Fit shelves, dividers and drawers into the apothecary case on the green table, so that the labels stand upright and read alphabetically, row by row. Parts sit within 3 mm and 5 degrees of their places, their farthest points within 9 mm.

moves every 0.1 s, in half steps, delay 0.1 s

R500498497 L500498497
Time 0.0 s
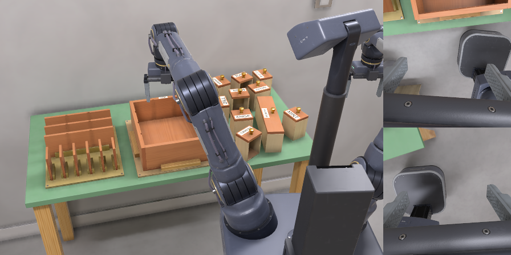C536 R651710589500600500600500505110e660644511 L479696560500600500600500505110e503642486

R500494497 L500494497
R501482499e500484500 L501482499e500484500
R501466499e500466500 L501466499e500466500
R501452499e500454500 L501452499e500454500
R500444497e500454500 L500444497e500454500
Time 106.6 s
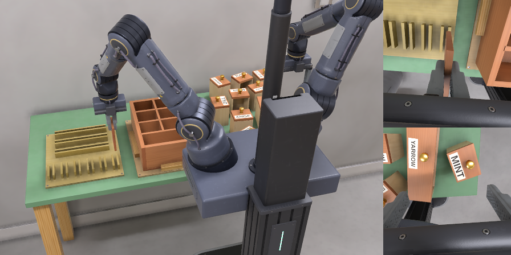C536 R596723626500600500596500527110e627617571 L428736578500600500597500525008e459624530

L589458540
L600480545
L602496546
L600500545
L605500546e477512522
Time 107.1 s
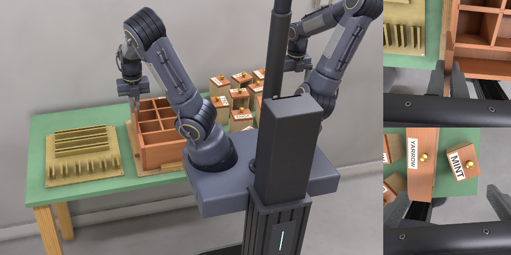C536 R596723626500600500596500527110e627617571 L450726589500600500597501525008e468620529

L605500546
L602500546
L602500546
L596504544
L587508538
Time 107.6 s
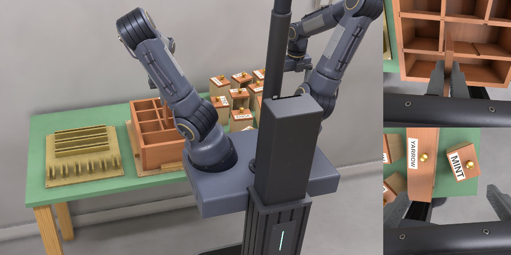C536 R596723626500600500596500527110e627617571 L477726601500600500597501525008e461623539

L565516528
L540520516
L519514507
hold
hold
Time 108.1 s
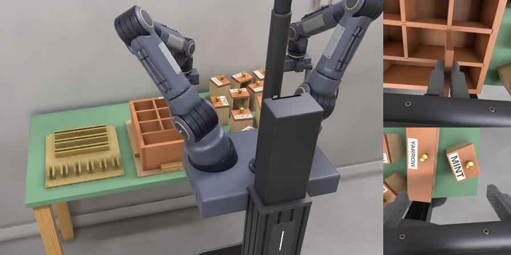C536 R596723626500600500596500527110e627617571 L491730608500600500597500525008e458628553

L500498497
hold
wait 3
L498500496
hold
hold
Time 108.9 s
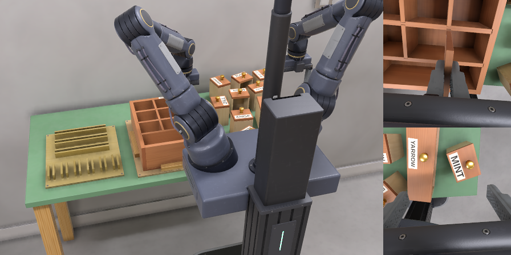C536 R596723626500600500596500527110e627617571 L491730608500600500597500525008e458628553

L500498500
L500504500
L500514500e488512513
L501522499e488514516
L499520499
L501518499
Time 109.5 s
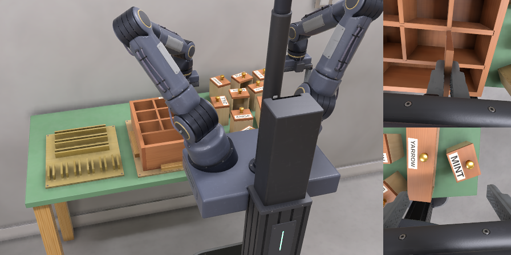C536 R596723626500600500596500527110e627617571 L491733608500600500597500525008e456630555

L501516499
L500512497
hold
hold
hold
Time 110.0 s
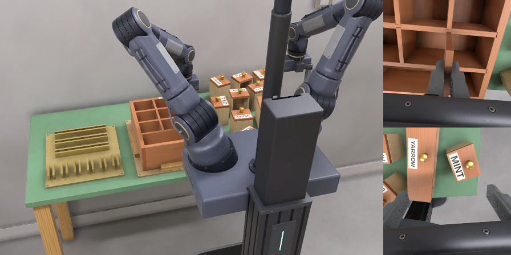C536 R596723626500600500596500527110e627617571 L491737608500600500597500525008e455631557

L499520499
L499542499
L500560497
L500568497
L500570497
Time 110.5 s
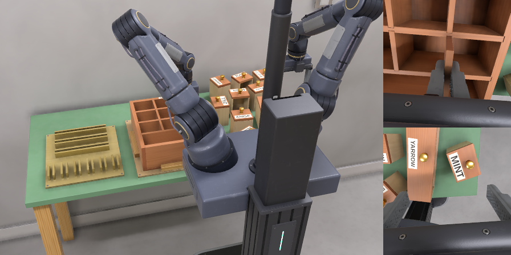C536 R596723626500600500596500527110e627617571 L491746609500600500597500525008e454634562

L500564497
L500550497e491532538
L500536497
L499524499
L499518499
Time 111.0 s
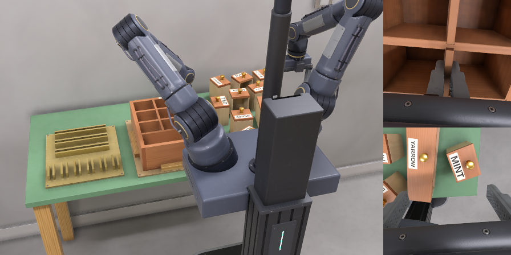C536 R596723626500600500596500527110e627617571 L491759608500600500597500525008e452642573

L500512497
hold
hold
L499500499
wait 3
L500498497
hold
hold
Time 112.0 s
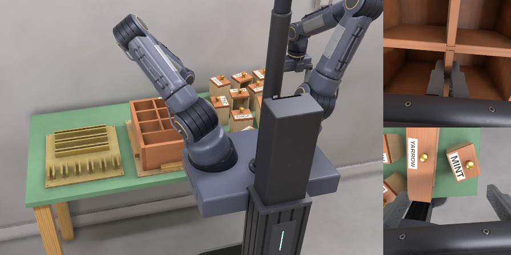C536 R596723626500600500596500527110e627617571 L491760608500600500597500525008e452643574

hold
L500498497500500500520
hold
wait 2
L500500500
hold
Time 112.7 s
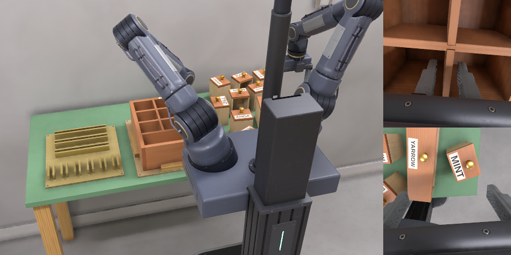C536 R596723626500600500596500527110e627617571 L491760608500600500597500525028e452643574

hold
L501486499
L501468499
L503444500
L507418501500500500512
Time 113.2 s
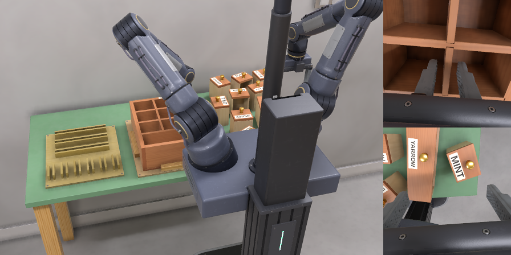C536 R596723626500600500596500527110e627617571 L491756609500600500597500525028e452641572

L534422510500502500500
L571448523500504500500
L597474534500504500500e534512560
L606488536500504500500e539522575
L609496536500504500500
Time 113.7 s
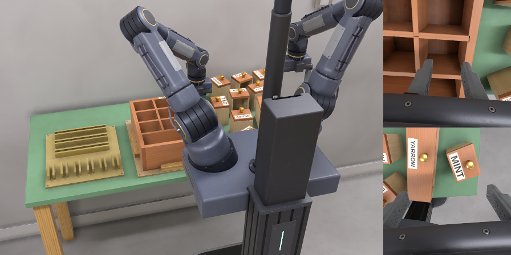C536 R596723626500600500596500527110e627617571 L506742614500600500597500523040e458635571

L606498536500504500500
L607498535500504500500
L606496536501504499500e566528565
L604496535501504499500e567530560
L600498534501504499500e569530552
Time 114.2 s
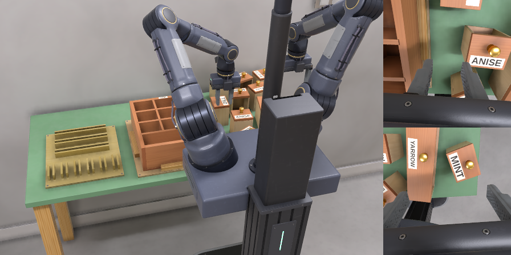C536 R596723626500600500596500527110e627617571 L534741625500600500598500519040e474641590

L583498529e563524541
L560498521500502500500
L534498510
L511500502
hold
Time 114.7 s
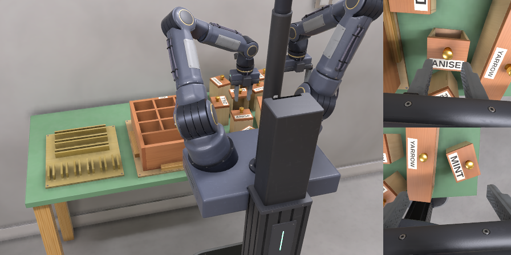C536 R597723626500600500596500527110e627617571 L550741631499600499599501517040e488647600

L499498499
hold
L499510499
L499528499
L497542497
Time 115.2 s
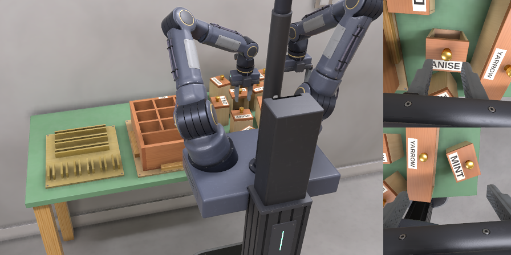C536 R596723626500600500596500527110e627617571 L550743631500600500599500517040e488647600

L497548497
L497546497
L499540499
L500526497
L500510497
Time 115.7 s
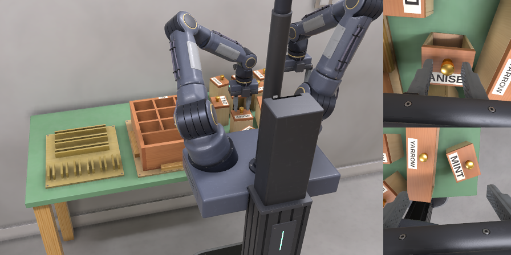C536 R596723626500600500596500527110e627617571 L550754631500600499599500517040e490652604

hold
L499498499501500499460
hold
hold
hold
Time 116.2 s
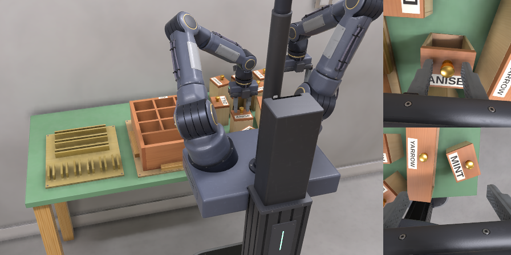C536 R596723626500600500596500527110e627617571 L550755631500600500599500517040e490653604

hold
hold
hold
hold
L499478499e493496496
L499454499e487484488
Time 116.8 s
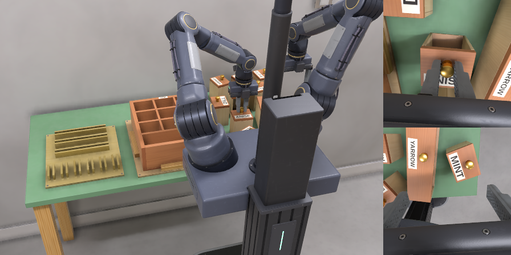C536 R596723626500600500596500527110e627617571 L550755631500600500599500517018e490653604

L499424499e484468476
L500404497e485460469
L497392497e482458464
L487394499
L465398502
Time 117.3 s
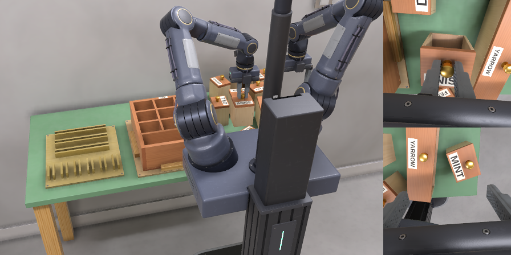C536 R596723626500600500596500527110e627617571 L550736631500600500599500517018e486645598

L439418503
L414444507500498500500
L397470507e436486457
L393490509499498501500e437496459
L387496509499496501500e441496458
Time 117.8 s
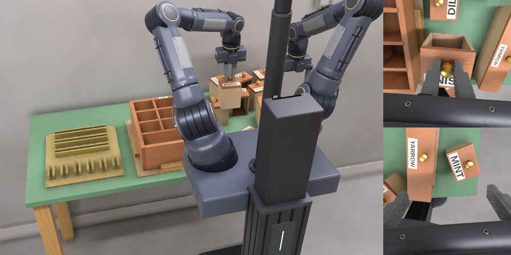C536 R596723626500600500596500527110e627617571 L533717632501600500598499518018e474637585

L387498509e446496458
L391498508501498501500e452498458
L390500509501498501500
L390498509
L393498509500496500500
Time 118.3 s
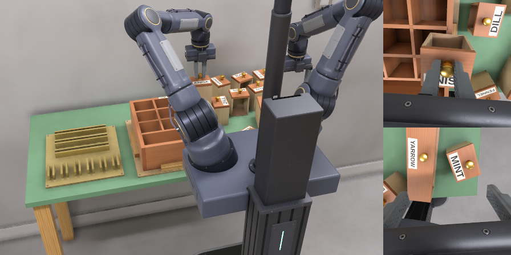C536 R596723626500600500596500527110e627617571 L504717635500600500598500520018e460636574

L390498509
L389498510e468510475
L390498509499498501500e468514481
L391500508499496501500e471514484
L391500508e474516487
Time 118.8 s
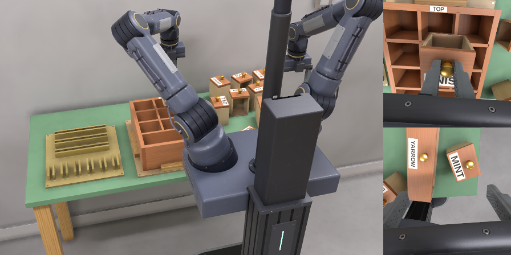C536 R596723626500600500596500527110e627617571 L475717637500600500597500522018e452637566

L400504507501498501500
L407508508501498501500
L435516505
L459518503
L483512501
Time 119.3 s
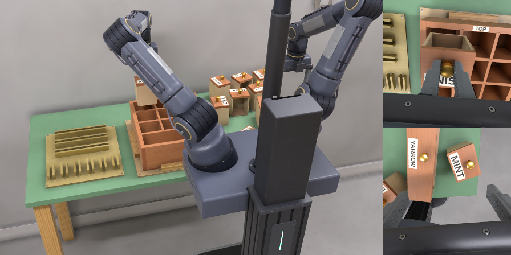C536 R596723626500600500596500527110e627617571 L450719639500600500597500524018e446642563

hold
hold
hold
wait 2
L504508498
L506516500
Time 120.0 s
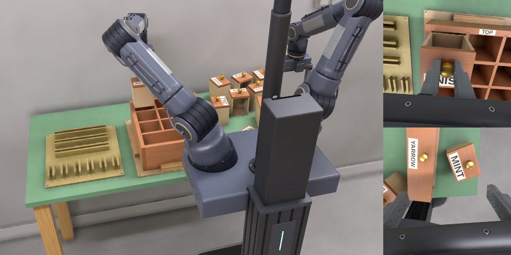C536 R596723626500600500596500527110e627617571 L448721640500600500597500524018e445643564

L504520498
L501516499
L501516499
L503514497
L503508497
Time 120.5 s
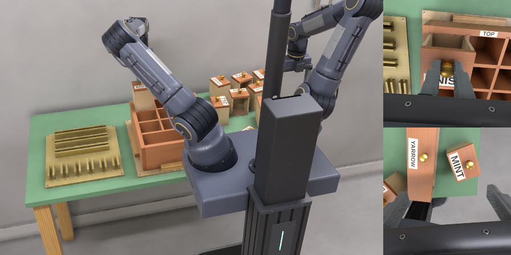C536 R596723626500600500596500527110e627617571 L449726640500600500597500524018e445644565

L501502499
hold
hold
L500518497
L500540497e488520510
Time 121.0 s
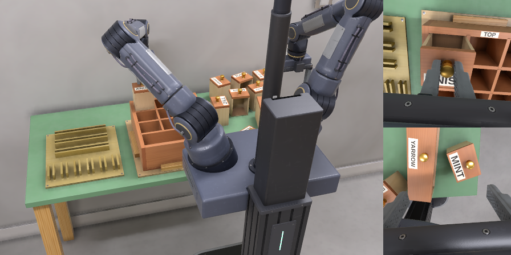C536 R596723626500600500596500527110e627617571 L449727640500600500597500524018e445644565

L500558497e483530515
L501564499
L501566499
L500562497
L501548499
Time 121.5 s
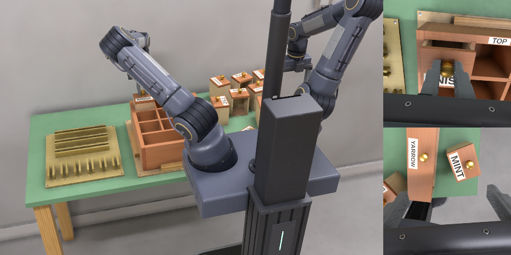C536 R596723626500600500596500527110e627617570 L449742640500600500597500524018e441651569

L500532497
L501522499
L501516499
L501508499
hold
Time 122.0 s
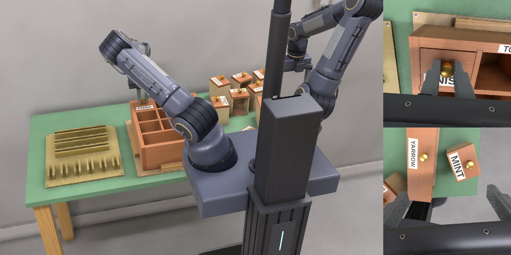C536 R596723626500600500596500527110e627617570 L449751640500600500597500524018e440655572

hold
L501498499
hold
hold
hold
L501498499500500500522
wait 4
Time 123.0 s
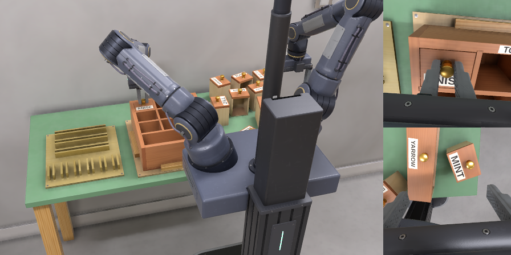C536 R596723626500600500596500527110e627617570 L449751640500600500597500524026e440655572

hold
L500492497
L500472497
L511454500500504500500
L537442507500518500500
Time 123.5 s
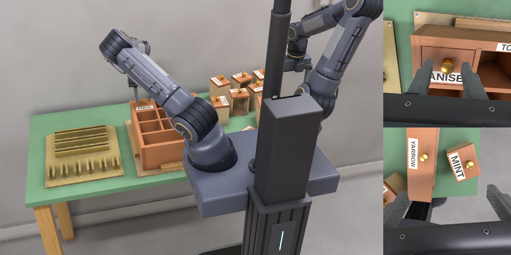C536 R596723626500600500596500527110e627617570 L449747640500600500597500524040e441653571

L567446516500534500500
L591466523500548500500
L605488525500556500500e521510542
L611500525500558500500e523520549
L611502525500558500500
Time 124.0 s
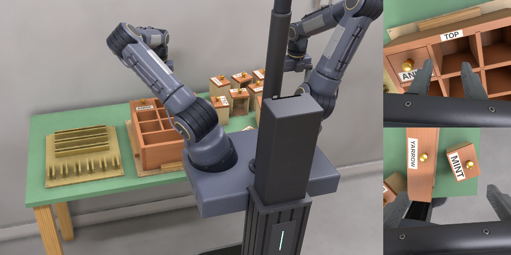C536 R596723626500600500596500527110e627617571 L469739646500600500599500486040e446650575

L610502524500558500500
L610500526500558500500
L613502526500560500500
L611502528500558500500e547532561
L613502526501560499500
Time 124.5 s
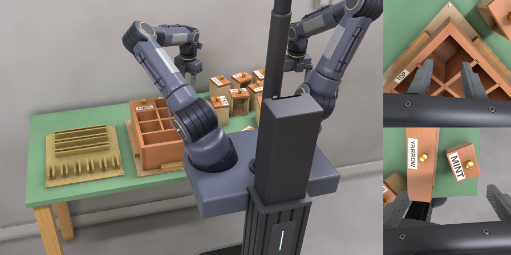C536 R596723626500600500596500527110e627618570 L498740653499600500578500438040e456655590

L610502526500558497500
L611502525500558500500
L611502525500558500500
L610502526500558500500e579538547
L610502526501558499500
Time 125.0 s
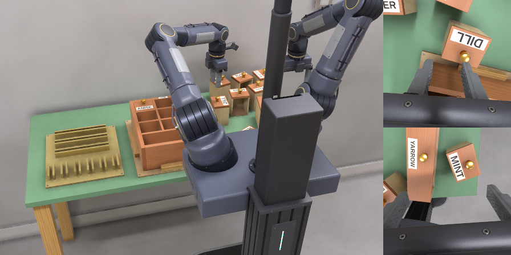C536 R596723626500600500596500527110e627617571 L527740661500600499536499407040e473663604

L603502525501556499500
L593500521501552499500
L570500516501538499500
L546500510503524500500
L520498502503510500500
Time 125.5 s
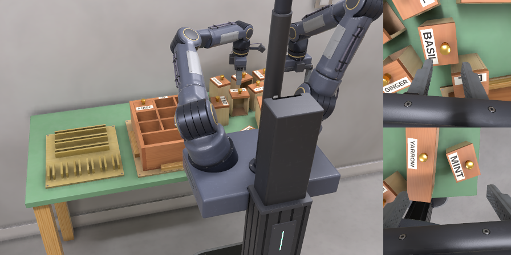C536 R597723626500600500596500527110e627617570 L550741667500600499494499400040e493671613

hold
L497498497500500500500
hold
hold
L499516499
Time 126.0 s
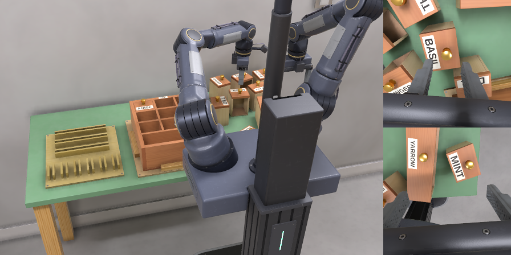C536 R596723626500600500596500527110e627617570 L552741667499600500491500400040e496671613

L497534500
L497548500e497532509
L497548497
L498544496
L499534499
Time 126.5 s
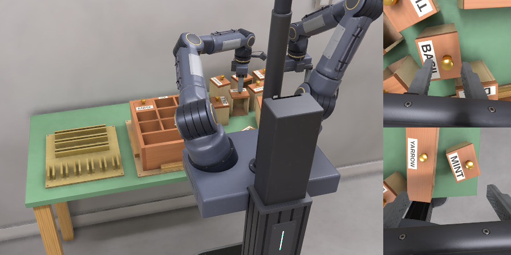C536 R596723626500600500596500527110e627617570 L552751668499600500491500400040e496676615

L499520499
hold
hold
L500496497500500500460
hold
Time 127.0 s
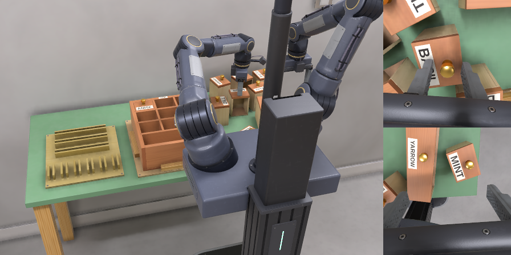C536 R596723626500600500596500527110e627617570 L551755668499600500491500400040e496679615

hold
hold
hold
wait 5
L497498497
hold
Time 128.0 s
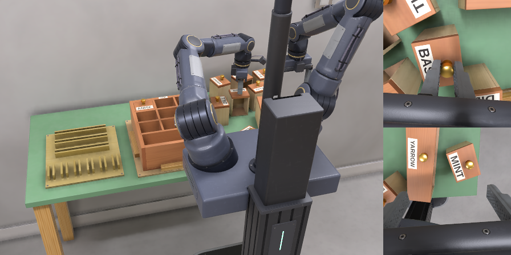C536 R596723626500600500596500527110e627617570 L552755668499600500491500400018e496679615

hold
hold
L499478499
L499452499
L499422499
L497404497
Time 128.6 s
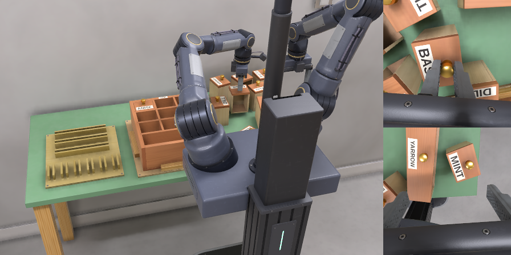C536 R596723626500600500596500527110e627617570 L551749668499600500491500400018e496676615

L497390497501498499500e500454486
L493388496500492500500e498458484
L477398492500476500500
L460410487500458500500
L446444485500442500500
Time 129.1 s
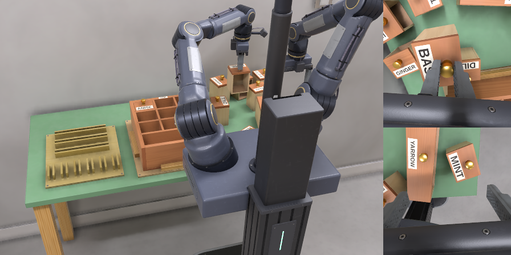C536 R597723626500600500596500527110e627617571 L549722667500600500502500400018e495664611

L440472482500434500500
L440492482500434500500
L437496482500432500500e450482477
L437498482500430500500
L440498482499432499500
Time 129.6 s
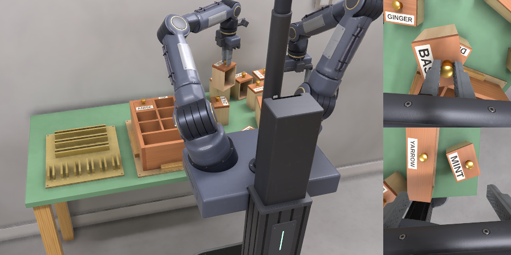C536 R596723626500600500596500527110e627617571 L533717663500600500558500419018e483655604

L441498483500432500500
L440498482500430500500
L440498482500432500500e461482471
L439498481500432500500
L440498482500434500500
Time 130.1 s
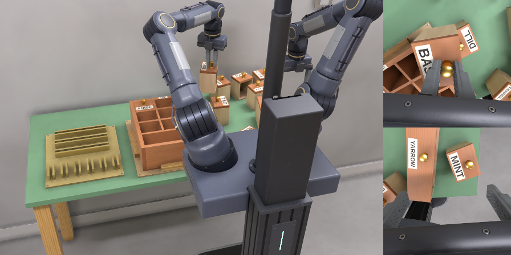C536 R596723626500600500596500527110e627617570 L518717658500600500594500467018e473649596

L440496482500432500500
L440498482500432500500
L440498482500432500500
L440498482500432500500e476486470
L439498483500432500500
